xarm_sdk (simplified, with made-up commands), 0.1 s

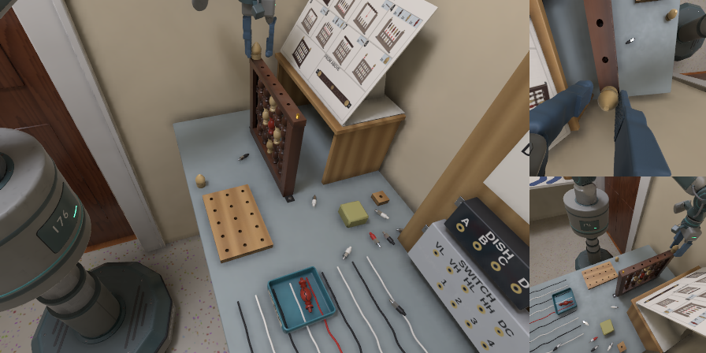R 614 414 293, 0 0 -100, -99 10 0, 40. Camera 591 -421 690, 6 67 -74, 100 -6 4
arm.set_servo_cartesian([613.7, 413.7, 293.2, 179.8, -0.1, -95.8])
arm.set_gripper_position(376)

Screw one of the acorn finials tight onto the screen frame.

arm.set_servo_cartesian([614.4, 413.7, 293.5, 179.8, -0.2, -95.9])
